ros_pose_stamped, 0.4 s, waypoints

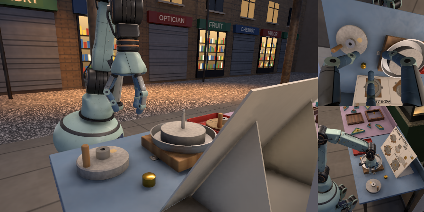R 291 -249 980, 1 1 -100, 78 62 1, 61, tips 0 -39 147, 33 19 146, -34 19 147. Base. Camera 593 -703 1118, -41 88 -24, 90 43 1
pose: {position: {x: 0.2910, y: -0.2495, z: 0.9805}, orientation: {x: 0.433, y: 0.901, z: 0.006, w: 0.002}}
gripper: {position: 0.0613}
thumb: {thumb_x: 0.0000, thumb_y: -0.0388, thumb_z: 0.1466}
index: {index_x: 0.0333, index_y: 0.0190, index_z: 0.1463}
middle: {middle_x: -0.0338, middle_y: 0.0193, middle_z: 0.1467}
base: {forward: 0.0000, left: 0.0000, turn_left: 0.000}

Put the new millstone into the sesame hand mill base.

pose: {position: {x: 0.2472, y: -0.3230, z: 0.9306}, orientation: {x: 0.433, y: 0.901, z: 0.000, w: 0.001}}
gripper: {position: 0.0618}
thumb: {thumb_x: 0.0000, thumb_y: -0.0392, thumb_z: 0.1467}
index: {index_x: 0.0331, index_y: 0.0189, index_z: 0.1463}
middle: {middle_x: -0.0341, middle_y: 0.0196, middle_z: 0.1465}
base: {forward: -0.0001, left: -0.0001, turn_left: 0.000}
